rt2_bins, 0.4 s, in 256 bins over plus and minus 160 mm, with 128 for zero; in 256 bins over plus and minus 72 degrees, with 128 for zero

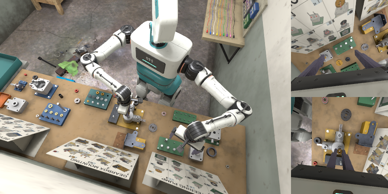R 410 24 131, 0 -1 -100, 94 35 0, 20. L 400 400 213, 0 0 -100, -1 -100 0, 128. Base. Camera 674 333 1090, -39 -26 -88, -59 81 2

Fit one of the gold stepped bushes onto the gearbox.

0 129 128 114 128 128 128 254 128 128 128 128 128 128 0 128 128 128
